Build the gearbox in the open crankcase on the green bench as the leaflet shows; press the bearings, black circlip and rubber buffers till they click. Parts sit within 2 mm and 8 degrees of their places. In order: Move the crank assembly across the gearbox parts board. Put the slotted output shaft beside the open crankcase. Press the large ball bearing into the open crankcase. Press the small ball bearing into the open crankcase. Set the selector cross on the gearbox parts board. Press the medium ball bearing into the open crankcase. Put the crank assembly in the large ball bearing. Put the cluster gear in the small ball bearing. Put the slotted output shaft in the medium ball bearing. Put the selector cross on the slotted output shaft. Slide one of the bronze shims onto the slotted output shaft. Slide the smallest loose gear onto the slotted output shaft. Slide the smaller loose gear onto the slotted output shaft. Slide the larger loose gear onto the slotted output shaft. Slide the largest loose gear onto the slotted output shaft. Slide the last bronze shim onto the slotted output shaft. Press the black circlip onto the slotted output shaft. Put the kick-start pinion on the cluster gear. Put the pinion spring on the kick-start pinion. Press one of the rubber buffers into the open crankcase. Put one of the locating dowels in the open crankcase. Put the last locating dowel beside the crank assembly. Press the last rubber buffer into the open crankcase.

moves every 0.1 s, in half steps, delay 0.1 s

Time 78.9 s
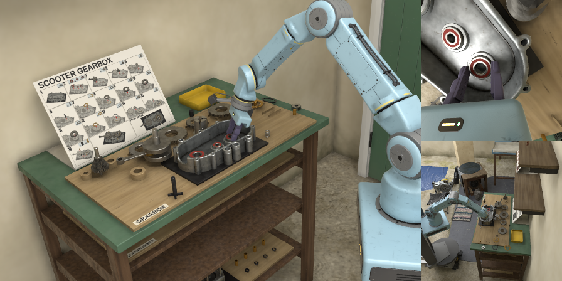C530 R500700609461592491478501598041e570599578

R500516500500502500500
R500500500500500500500
hold
hold
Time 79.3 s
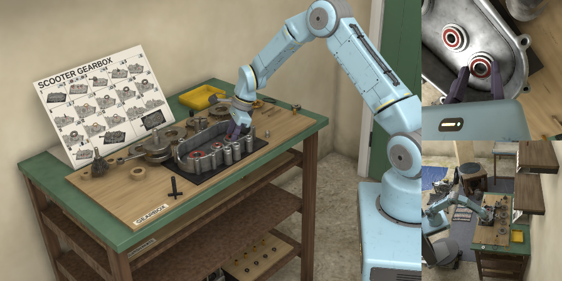C530 R500701609461591491479501598040e570599578

hold
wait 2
R500500500502500500515
R500500500502500500507
hold
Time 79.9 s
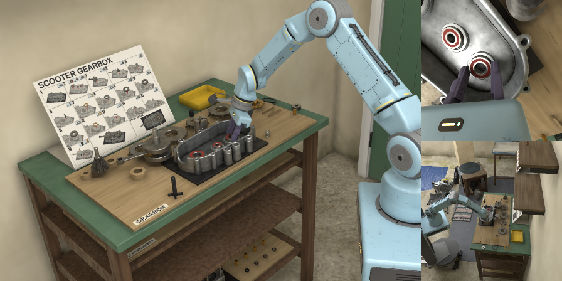C530 R500701609461592491479500598041e570599578

hold
hold
R498500502
R498492502
R496474500500502500500
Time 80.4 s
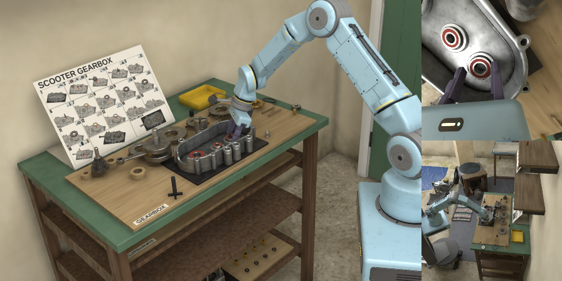C530 R500701610461592491479500598048e570599578

R486452495500502498490
R467434489500504496500
R452428484500508496500
R440426481500510496500
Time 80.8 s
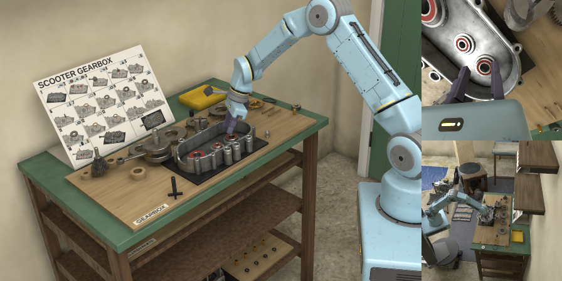C530 R497691609462592492480500598038e568595572

R430434478499510494500
R419446473499510494500
R413464471501512494500
R409484472501512494500e438536475
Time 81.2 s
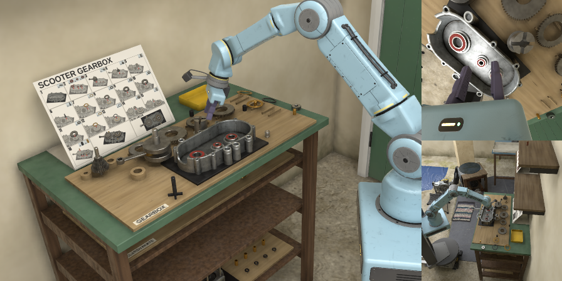C530 R481676604465594495488501599038e559594562

R403494470501512494500
R407500472501512494500
R409500470502512496500
R420502475502510496500
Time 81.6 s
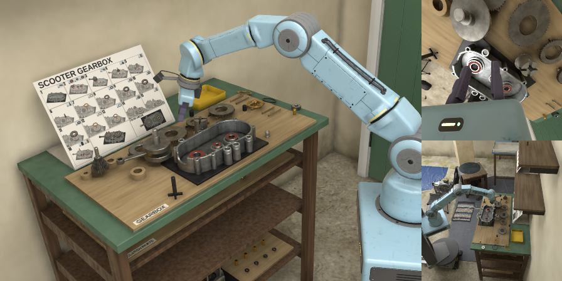C530 R461674598470595499498501600038e544604557

R440502481502508496500
R459502487502506498500
R475500492
R490500497
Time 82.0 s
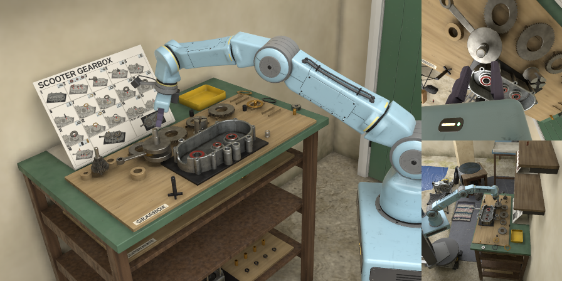C530 R447674593473596502504499600038e532617553

hold
hold
R494516504
R490532505498502500500
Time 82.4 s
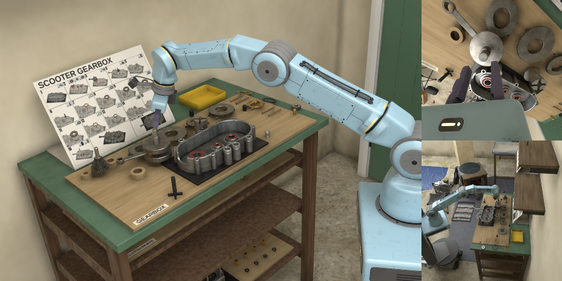C530 R446674593473596502504499600038e531618553

R490546503
R494546499
R496546496
R494544497
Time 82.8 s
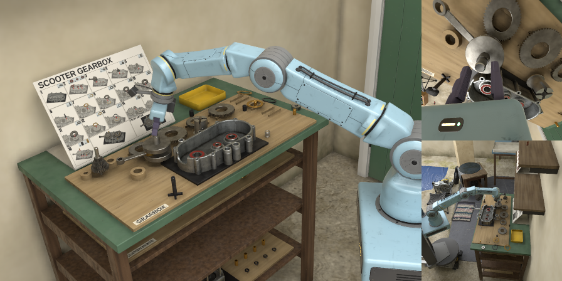C530 R444683593473596501505500600038e529623554

R496532494
R497522494
R500510496
hold
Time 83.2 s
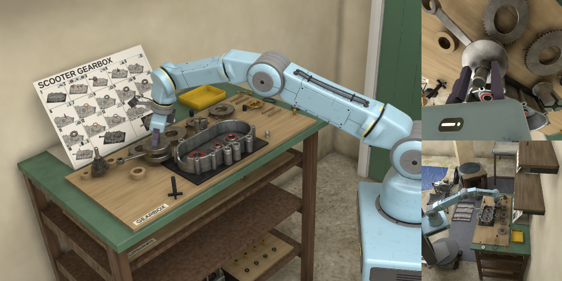C530 R443690592473596501505500600038e528626554

hold
R500500500500500500478
hold
hold
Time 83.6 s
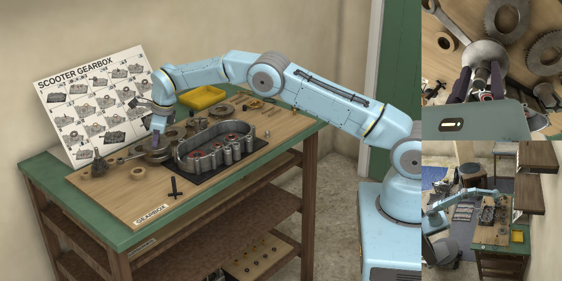C530 R443691592473596501505500600037e528626554

hold
hold
hold
R500498502
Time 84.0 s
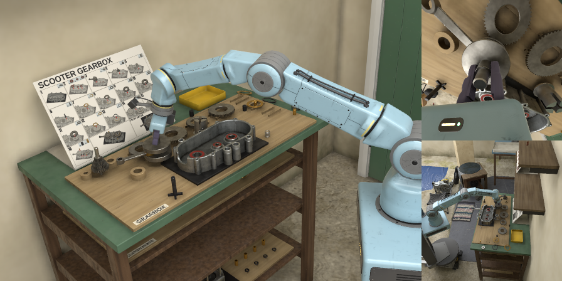C530 R443691592473596502505500600024e528626554

R500484502
R500464500
R502436500500498502500
R504414496498494504500
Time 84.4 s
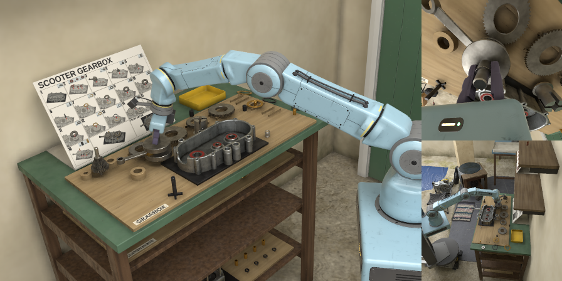C530 R443690592474596501505500600024e528626554

R520400494498492502500
R533402491500488502500
R553424483500486502500
R568458478500486500500e558408493
